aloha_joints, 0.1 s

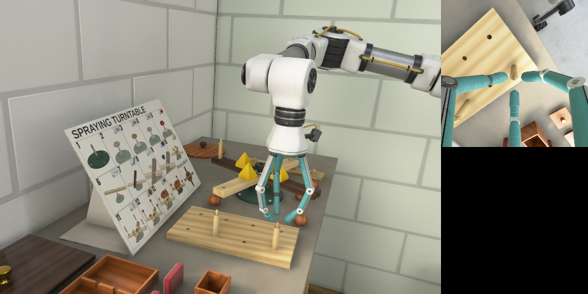R joints 107 3 -101 87 -78 81 147, 448 161 903, 0 0 -100, -42 91 0, 24, tips 0 -18 199, 16 9 199, -16 9 199. Torso joints 287. Base. Camera 324 855 1270, 34 -89 -30, -93 -37 5
[1.862, 0.055, -1.762, 1.513, -1.359, 1.406, 2.557, 0.14, 0.000, -0.018, 0.199, 0.016, 0.009, 0.199, -0.016, 0.009, 0.199, 0.287, 0.000, 0.000, 0.000]

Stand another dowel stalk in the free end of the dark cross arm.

[1.835, 0.048, -1.795, 1.513, -1.383, 1.369, 2.563, 0.14, 0.000, -0.018, 0.199, 0.016, 0.009, 0.199, -0.016, 0.009, 0.199, 0.288, 0.000, 0.000, 0.000]
